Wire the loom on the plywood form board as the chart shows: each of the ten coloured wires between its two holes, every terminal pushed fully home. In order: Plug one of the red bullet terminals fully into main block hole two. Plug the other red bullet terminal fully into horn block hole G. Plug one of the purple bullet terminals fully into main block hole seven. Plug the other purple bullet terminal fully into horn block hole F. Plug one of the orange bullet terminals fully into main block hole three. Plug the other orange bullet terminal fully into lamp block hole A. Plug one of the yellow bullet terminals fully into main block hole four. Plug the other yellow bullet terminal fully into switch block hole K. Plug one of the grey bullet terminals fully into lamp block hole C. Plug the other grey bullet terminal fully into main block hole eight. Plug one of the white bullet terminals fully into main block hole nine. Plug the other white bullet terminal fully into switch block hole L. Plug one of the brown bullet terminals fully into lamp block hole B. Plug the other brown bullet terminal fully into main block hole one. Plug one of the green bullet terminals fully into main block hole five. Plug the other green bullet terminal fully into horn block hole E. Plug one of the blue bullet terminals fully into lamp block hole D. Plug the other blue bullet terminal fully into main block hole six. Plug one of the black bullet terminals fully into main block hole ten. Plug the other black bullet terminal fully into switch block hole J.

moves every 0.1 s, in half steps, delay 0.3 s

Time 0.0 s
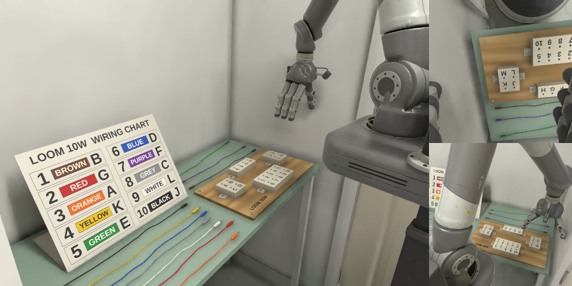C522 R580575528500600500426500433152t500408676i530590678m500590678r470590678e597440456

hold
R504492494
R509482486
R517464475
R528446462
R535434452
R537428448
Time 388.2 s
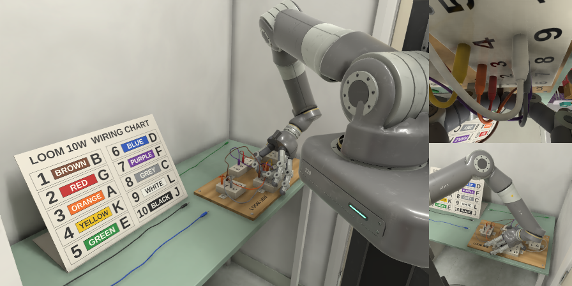C522 R541622486439568460555501417001t500487658i530595676m500511662r470596676e544501462

R500510498
R498512498
R498512498
hold
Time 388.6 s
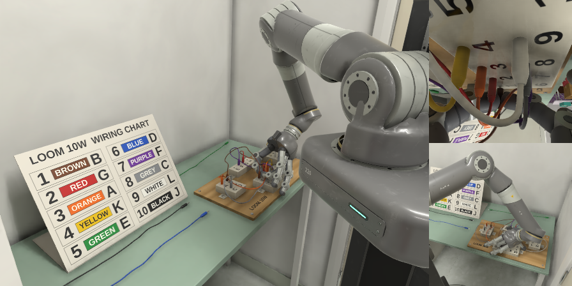C522 R541623486439568460555501417001t500487659i530594676m500511662r470594676e544502462

R500510498
hold
hold
R500506498t500522484i500503499m500465471r500503499
R502502500t500512491i500515493m500479484r500514493
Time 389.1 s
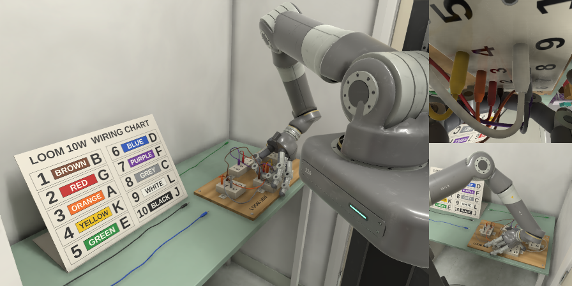C522 R541624486439568460555501417001t500487658i530594676m500511662r470594676e544502462

Rt500499497i500519490m500499495r500526484
R502496500t500494499i500521487m500506498r500522486
R500468500500500498500t500493499i500516489m500507498r500516489
R494434502502498494500t500493501i500512490m500508501r500509493
R482412503505492490500t500497501i500507494m500503501
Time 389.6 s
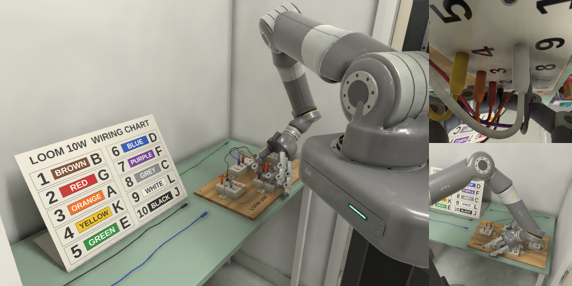C522 R541624486439568460555501417003t500485657i530612667m500511659r470616664e544502462

R468406502507488486500i500504496r500502498e443424453
R452412507509488484500t500501500
R435424510509488484500
R419440513509488484500i500504496r500502498
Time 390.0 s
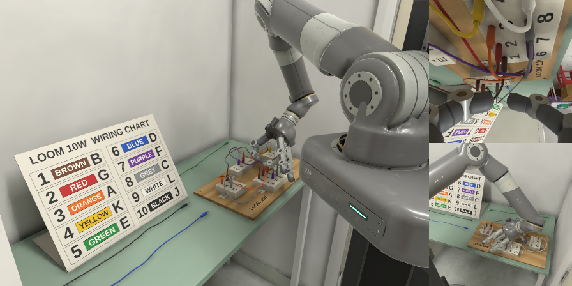C522 R538607487445574460559500419015t500480658i530622659m500518660r470624658e536487455

R407458515509488484500r500503497
R401478516509488484500
R397492516511488485500
R397506516511488485500
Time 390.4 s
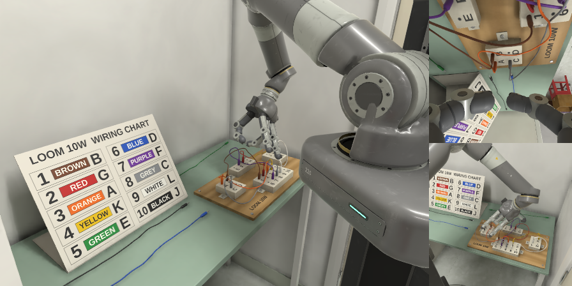C522 R521593489458583462565498424014t500481658i530622660m500518660r470622659e522476442

R399516516511488487500
R401526516513488487500
R403536516513488487500
R407544515513488487500
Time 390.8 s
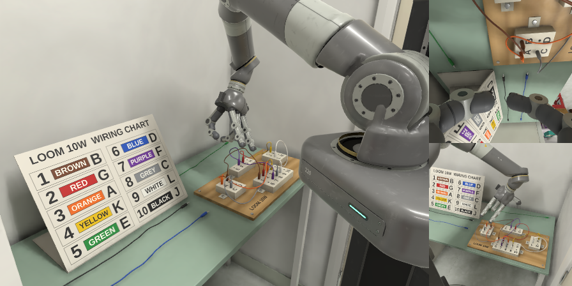C522 R499594493472589465572496431014t500481658i530622660m500517660r470622659e510479434

R411550515515488487500
R417558513515488489500
R425564512515488489500
R441568511515488489500
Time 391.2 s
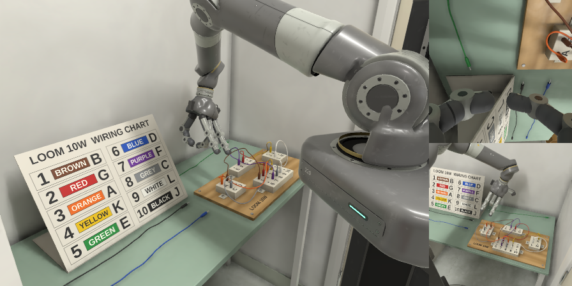C522 R478603496485595472578494437014t500481658i530622660m500517660r470622659e499490430

R455564507515488489500
R476556505513492491500
R488544501510494495500
R498526502
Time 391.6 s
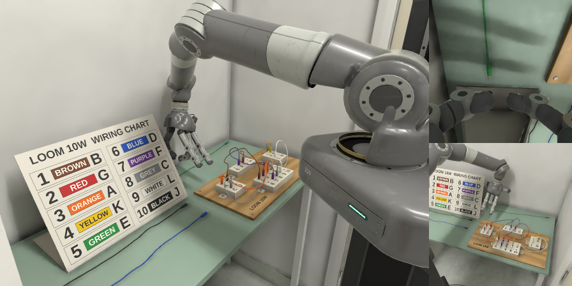C522 R465617499496598480583492445014t500481658i530622660m500517660r470622659e492505427

hold
hold
hold
R498514498
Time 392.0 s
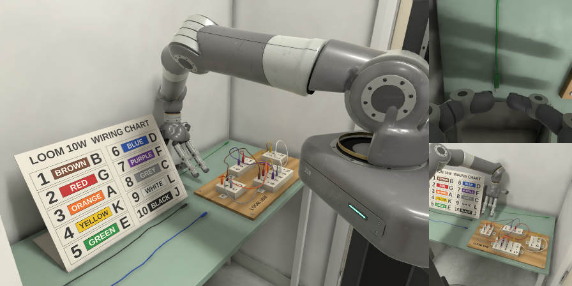C522 R463624499499599485584493447014t500481658i530622660m500517660r470622659e490510426

R496530498
R498542498
R498544498498502500500
R498538498
